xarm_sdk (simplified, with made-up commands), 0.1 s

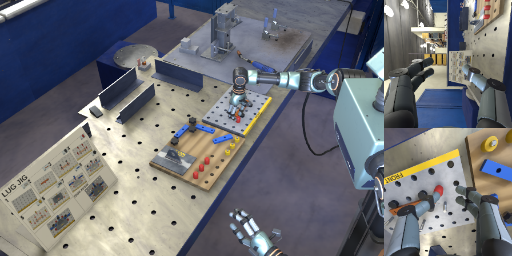R 437 -545 74, 1 0 -100, 72 69 1, 30, tips 0 -24 145, 12 22 146, -12 23 146. L 499 199 256, 65 -76 2, 5 2 -100, 55, tips 0 37 145, 12 -35 146, -12 -35 146. Base. Camera 590 884 1283, 4 -74 -67, -100 -3 -3
right.set_servo_cartesian([436.6, -544.5, 73.5, 179.6, 0.8, 133.9])
right.set_gripper_position(200)
right.move_thumb(0.0, -24.2, 145.4)
right.move_index(11.5, 22.5, 146.3)
right.move_middle(-11.5, 22.6, 146.2)
left.set_servo_cartesian([499.5, 198.6, 256.3, -89.1, 2.9, -139.1])
left.set_gripper_position(371)
left.move_thumb(0.0, 36.7, 145.4)
left.move_index(11.5, -35.5, 146.3)
left.move_middle(-11.5, -35.5, 146.3)
base.move(0.0, 0.0, 0.0)

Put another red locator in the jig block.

right.set_servo_cartesian([464.5, -494.1, 76.3, 179.6, 0.7, 132.4])
right.set_gripper_position(199)
right.move_thumb(0.0, -23.4, 145.4)
right.move_index(11.5, 22.6, 146.3)
right.move_middle(-11.5, 22.7, 146.2)
left.set_servo_cartesian([500.7, 199.3, 255.7, -89.1, 2.8, -139.1])
left.set_gripper_position(374)
left.move_index(11.5, -35.8, 146.3)
left.move_middle(-11.5, -35.8, 146.3)
base.move(0.0, 0.1, 0.0)
